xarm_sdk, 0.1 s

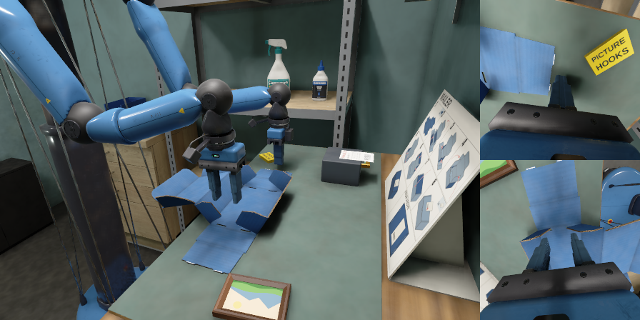R 557 -54 985, 4 1 -100, -99 -12 -5, 42. L 526 311 922, 0 0 -100, -11 99 0, 0. Base. Camera 899 -533 1320, -49 78 -39, 86 51 -5
right.set_servo_cartesian([556.9, -53.5, 985.0, -177.4, 0.3, -83.4])
right.set_gripper_position(381)
left.set_servo_cartesian([525.7, 310.8, 921.9, -179.9, 0.1, -173.5])
left.set_gripper_position(0)
base.move(0.0, 0.0, 0.0)

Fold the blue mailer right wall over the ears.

right.set_servo_cartesian([555.2, -59.2, 984.7, -177.3, -0.3, -83.3])
right.set_gripper_position(742)
left.set_servo_cartesian([525.0, 311.0, 921.7, -179.9, 0.1, -173.5])
left.set_gripper_position(4)
base.move(-0.2, 0.0, 0.0)
